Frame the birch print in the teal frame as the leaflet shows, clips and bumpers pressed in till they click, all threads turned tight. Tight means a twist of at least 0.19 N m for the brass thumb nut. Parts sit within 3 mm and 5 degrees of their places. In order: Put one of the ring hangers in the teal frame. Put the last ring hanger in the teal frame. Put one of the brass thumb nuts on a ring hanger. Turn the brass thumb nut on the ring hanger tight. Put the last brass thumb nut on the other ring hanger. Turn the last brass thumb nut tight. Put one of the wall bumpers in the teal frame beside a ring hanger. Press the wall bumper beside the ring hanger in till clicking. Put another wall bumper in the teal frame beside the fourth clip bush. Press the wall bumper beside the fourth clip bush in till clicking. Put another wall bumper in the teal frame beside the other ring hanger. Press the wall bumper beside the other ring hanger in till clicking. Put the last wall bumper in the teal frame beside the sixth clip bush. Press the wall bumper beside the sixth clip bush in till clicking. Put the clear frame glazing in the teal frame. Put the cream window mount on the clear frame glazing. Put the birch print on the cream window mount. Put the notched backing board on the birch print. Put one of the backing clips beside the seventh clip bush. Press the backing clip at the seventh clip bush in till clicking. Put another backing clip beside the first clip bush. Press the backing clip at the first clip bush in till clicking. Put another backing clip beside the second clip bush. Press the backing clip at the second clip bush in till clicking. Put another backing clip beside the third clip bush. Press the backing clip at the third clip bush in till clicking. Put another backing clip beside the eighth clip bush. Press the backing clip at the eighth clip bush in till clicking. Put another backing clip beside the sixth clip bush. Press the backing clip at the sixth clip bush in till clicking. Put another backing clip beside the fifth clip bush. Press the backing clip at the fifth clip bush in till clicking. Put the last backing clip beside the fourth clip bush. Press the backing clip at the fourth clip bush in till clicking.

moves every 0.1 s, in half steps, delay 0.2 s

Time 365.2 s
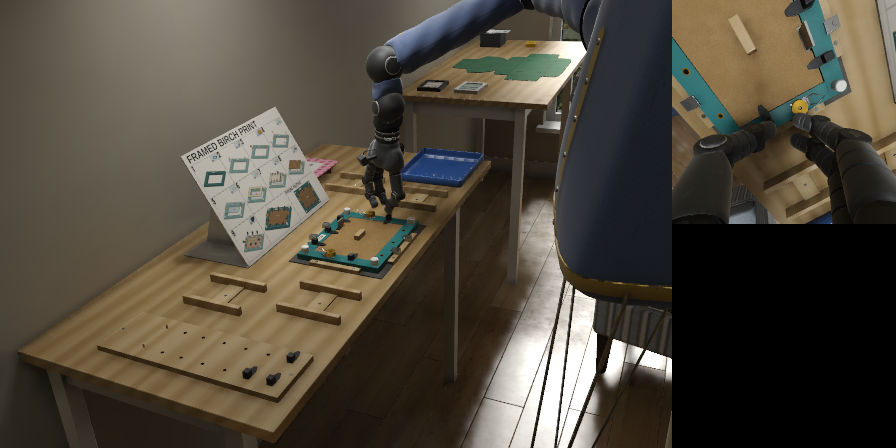C525 R520677657493599511448487584019t500478676i515521678m485520678e617551689

R502504499
R501506497
R501506497
R502508499t500499501
R502512499
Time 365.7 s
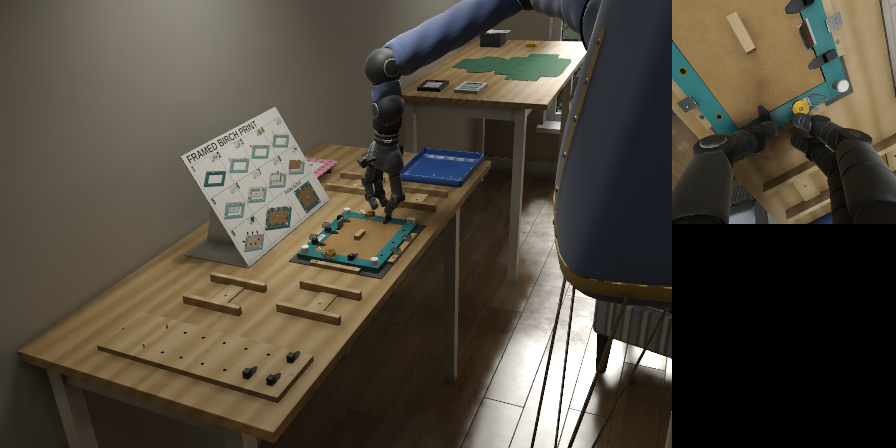C525 R520678657493599512448487584018t500480676i515520678m485520678e616552689

R502514499t500498502
R500518500t500497502
R500520500t500496502
Rt500495503
Rt500494503
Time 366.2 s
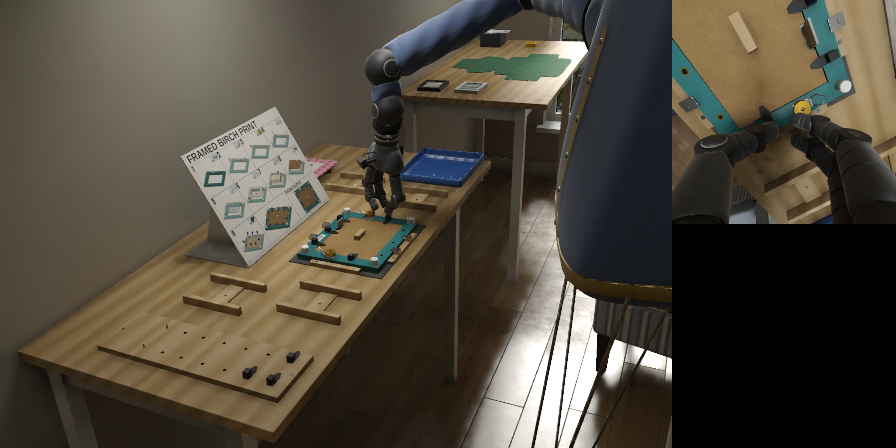C525 R520678657494599511448488584017t500481675i515521678m485520678e616552689

Rt500494504
Rt500493504
R501516502t500492504m500501500
R500504500t500491504
R499490498504500502500t500491505
R494466480504492502500t500492504
R486448457503480501500t500494502e480480499
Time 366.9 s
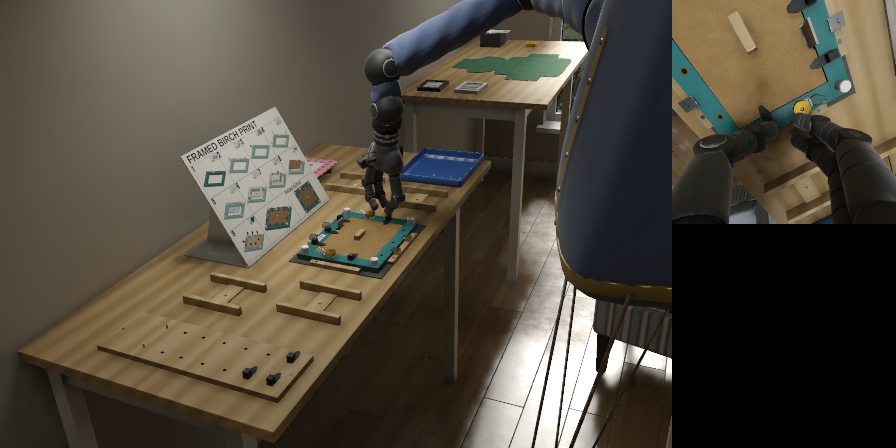C525 R520678657494599511448488584019t500479676i515520678m485520678e615552689

R471456426502462496500t500502498
R457478399502446492500t500505497
R450494385503436491500
R448500383502434492500t500503499e379494478
R448498383502434492500e374494472
